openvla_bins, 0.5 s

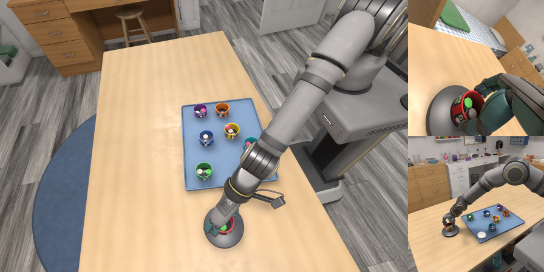R 48 225 529, 6 59 80, -78 52 -33, 43, tips 11 8 104, 20 64 105, 4 63 104. Base. Camera 606, -6 -59 -81

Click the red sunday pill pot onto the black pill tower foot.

125 119 114 128 128 128 92 126 115 137 128 135 131 129 135 132 128 128 128
